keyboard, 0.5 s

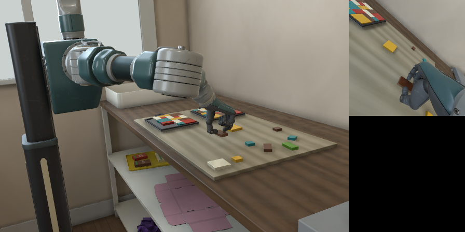R 132 347 1048, 0 100 1, 90 -1 43, 11, tips 18 29 107, 18 64 108, 6 45 62, -10 43 56, -22 42 51. Base. Camera 400, -2 25 97, 100 7 0

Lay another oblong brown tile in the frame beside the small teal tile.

> a68 r5 w101 e1 x11
